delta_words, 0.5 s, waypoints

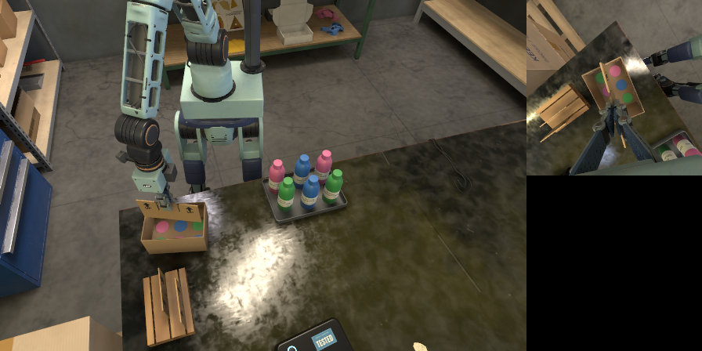R -249 756 464, 0 100 -1, 10 1 100, 2. Base. Camera 1747, 2 80 60, 100 -2 0

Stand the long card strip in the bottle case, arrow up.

R right 1 down 40 ccw 5 close 2 B500500500
